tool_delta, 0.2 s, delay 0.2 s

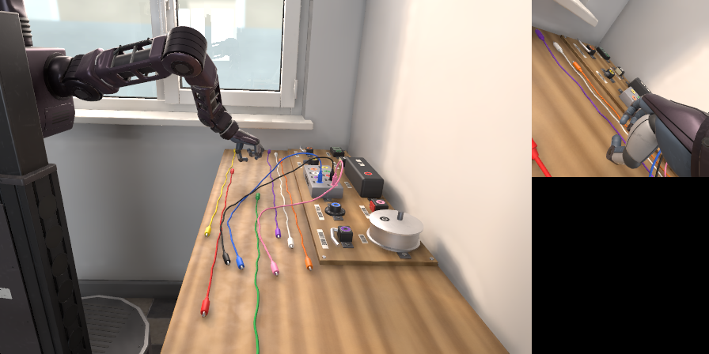R -34 352 1055, 18 98 1, 96 -18 24, 11, tips 15 23 90, 14 56 92, 5 36 62, -8 33 55, -18 32 50. Base. Camera 420, 1 36 93, 100 -3 0

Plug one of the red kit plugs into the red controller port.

R548449504512548526501t500500500i500500500m500500500l500500500 B500500500
